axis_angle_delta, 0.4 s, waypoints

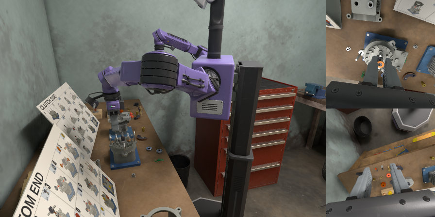R 419 -329 318, 0 0 -100, -39 92 0, 42. L 423 310 169, 0 0 -100, 55 -84 0, 16. Base. Camera 1 1001 534, 27 -90 -34, -96 -28 -1

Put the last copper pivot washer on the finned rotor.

right position: 0.0 0.0 0.0
left position: 0.0 -0.1 -0.7; gripper: 1.2
base: 0.0 0.0 0.0
